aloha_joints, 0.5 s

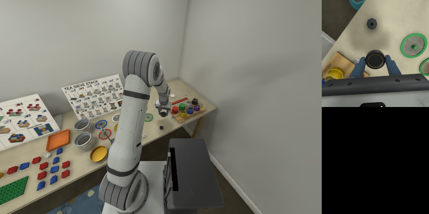R joints 108 35 107 0 38 -6, -101 -490 89, 0 0 -100, 98 -22 0, 49. Torso joints 485. Base. Head -90 46. Camera -77 69 738, -1 -70 -72, -100 1 0
[1.890, 0.610, 1.875, 0.002, 0.658, -0.100, 0.45, 0.485, 0.000, 0.000, 0.000, -1.579, 0.799]

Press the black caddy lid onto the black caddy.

[1.890, 0.613, 1.870, 0.004, 0.660, -0.101, 0.35, 0.485, -0.045, 0.000, 0.033, -1.577, 0.799]
